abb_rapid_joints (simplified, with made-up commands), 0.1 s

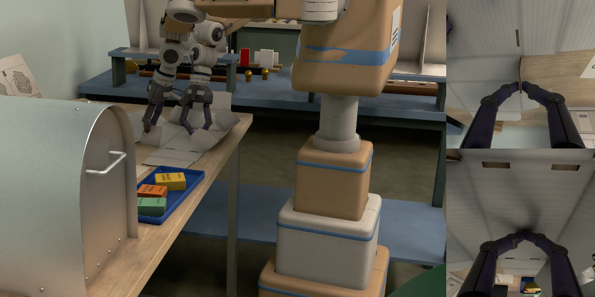R joints 80 -1 -112 59 -49 10 -28, 430 -4 15, -1 33 -94, -100 -4 -1, 0, tips 0 1 141, 0 12 143. L joints 91 5 -119 72 -53 -9 71, 514 113 61, 34 -5 -94, -2 100 -6, 0, tips 0 8 145, 0 -6 146. Torso joints 539. Base. Camera -249 1589 580, 32 -89 -33, -94 -35 2
T_ROB_R: MoveAbsJ [79.7,-1.5,-111.7,58.8,-48.8,10.0,-28.2], v10, fine, tool0;
T_ROB_R: g_MoveTo 0.0;
T_ROB_R: Set_thumb [0.0,0.9,141.5];
T_ROB_R: Set_index [0.0,12.1,142.5];
T_ROB_L: MoveAbsJ [90.9,4.9,-118.6,71.8,-53.0,-8.9,70.6], v10, fine, tool0;
T_ROB_L: g_MoveTo 0.0;
T_ROB_L: Set_thumb [0.0,8.2,145.5];
T_ROB_L: Set_index [0.0,-6.0,146.3];
Set_torso [538.6];
Set_base [0.0,0.0,0.0];

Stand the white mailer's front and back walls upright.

T_ROB_R: MoveAbsJ [78.7,-1.8,-112.3,58.0,-48.6,10.0,-28.5], v80, fine, tool0;
T_ROB_R: Set_thumb [0.0,9.1,138.2];
T_ROB_R: Set_index [0.0,-0.3,137.9];
T_ROB_L: MoveAbsJ [92.8,6.8,-118.0,78.5,-54.6,-9.7,74.5], v300, fine, tool0;
T_ROB_L: Set_thumb [0.0,-2.9,139.8];
T_ROB_L: Set_index [0.0,10.3,137.9];
Set_torso [537.5];
Set_base [-0.1,0.0,0.0];
